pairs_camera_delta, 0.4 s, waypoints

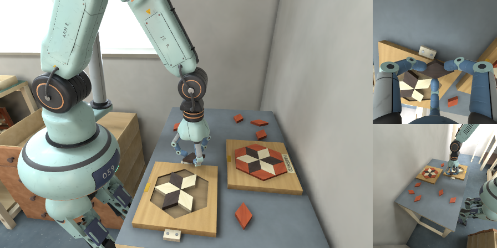R 23 107 695, 2 85 53, 96 13 -24, 40, tips 0 -27 132, 24 14 132, -25 14 133. Base. Camera 509, -2 -85 -53

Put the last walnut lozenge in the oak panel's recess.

position x=+4 y=+48 z=-75 rotation rx=+0.0 ry=+13.0 rz=+7.8 grip=-15 thumb thumb_x=+0 thumb_y=+2 thumb_z=+0 index index_x=-4 index_y=-1 index_z=-1 middle middle_x=+5 middle_y=-2 middle_z=-2 | base forward=+0 left=+0 turn_left=+0.0
